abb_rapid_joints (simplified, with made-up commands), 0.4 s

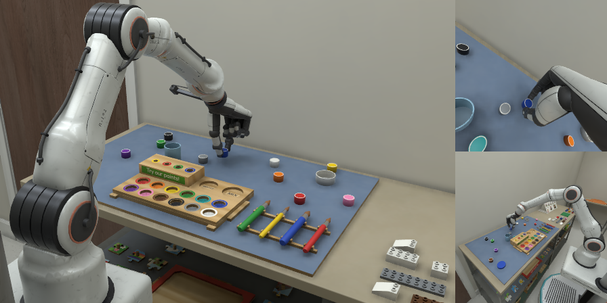R joints 0 32 90 -19 25 12, 789 10 56, 0 0 -100, 99 -13 0, 10, tips 21 45 176, 22 90 178, 9 62 96, -14 58 85, -30 58 77. Torso joints 493. Base. Camera -509 -580 677, 84 37 -41, 41 -91 1
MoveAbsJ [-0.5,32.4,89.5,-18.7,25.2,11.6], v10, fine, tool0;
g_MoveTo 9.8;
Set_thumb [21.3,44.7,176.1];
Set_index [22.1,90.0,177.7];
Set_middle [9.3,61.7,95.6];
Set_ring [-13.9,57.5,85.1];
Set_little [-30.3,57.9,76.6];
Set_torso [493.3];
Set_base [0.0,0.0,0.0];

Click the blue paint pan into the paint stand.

MoveAbsJ [-0.8,20.4,104.6,-41.3,28.1,43.3], v300, fine, tool0;
g_MoveTo 0.0;
Set_thumb [22.3,57.3,172.2];
Set_index [23.7,78.1,174.2];
Set_middle [9.4,62.2,90.1];
Set_ring [-14.3,59.4,80.2];
Set_little [-30.5,59.5,72.6];
Set_base [0.1,0.0,0.0];
